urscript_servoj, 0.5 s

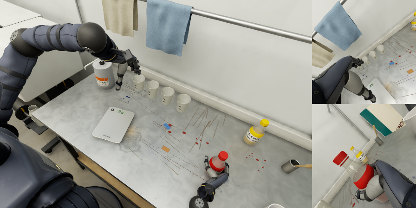R joints -21 54 13 99 135 7 8, 549 -503 63, 86 50 -9, 50 -86 0, 47, tips 15 8 124, 21 70 126, 4 71 125, -12 71 122, -28 81 109. L joints 127 4 -81 81 88 -99 78, 478 -84 383, 0 0 -100, -100 0 0, 96, tips 15 12 123, 21 -106 124, 4 -106 125, -13 -107 122, -28 -104 102. Torso joints 649. Camera 107 -422 781, 59 34 -73, 53 -84 4
servoj([-0.3683, 0.9429, 0.2264, 1.7334, 2.3506, 0.1221, 0.1381]) # right
rq_move(131) # right
set_thumb([0.015, 0.008, 0.124]) # right
set_index([0.021, 0.070, 0.126]) # right
set_middle([0.004, 0.071, 0.125]) # right
set_ring([-0.012, 0.071, 0.122]) # right
set_little([-0.028, 0.081, 0.109]) # right
servoj([2.2082, 0.0640, -1.4101, 1.4220, 1.5387, -1.7277, 1.3543]) # left
rq_move(0) # left
set_thumb([0.015, 0.012, 0.123]) # left
set_index([0.021, -0.106, 0.124]) # left
set_middle([0.004, -0.106, 0.125]) # left
set_ring([-0.013, -0.107, 0.122]) # left
set_little([-0.028, -0.104, 0.102]) # left
set_torso([0.649])

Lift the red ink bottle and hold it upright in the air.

servoj([-0.3696, 0.9437, 0.2259, 1.7348, 2.3514, 0.1240, 0.1383]) # right
rq_move(142) # right
set_thumb([0.015, 0.009, 0.124]) # right
set_index([0.021, 0.071, 0.126]) # right
set_middle([0.004, 0.061, 0.125]) # right
set_ring([-0.012, 0.065, 0.122]) # right
set_index([0.023, -0.106, 0.124]) # left
set_middle([0.006, -0.106, 0.125]) # left
set_ring([-0.011, -0.039, 0.073]) # left
set_little([-0.021, -0.037, 0.076]) # left
